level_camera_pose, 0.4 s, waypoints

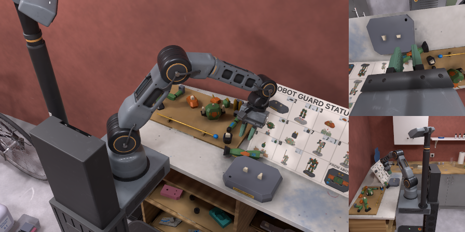R 227 934 998, -28 91 -30, -86 -10 50, 23. Base. Camera 1121, -2 64 77, 100 4 0
R557733500472591470414490550023 B500500500

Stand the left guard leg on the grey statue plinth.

R557739504472594480404473512043
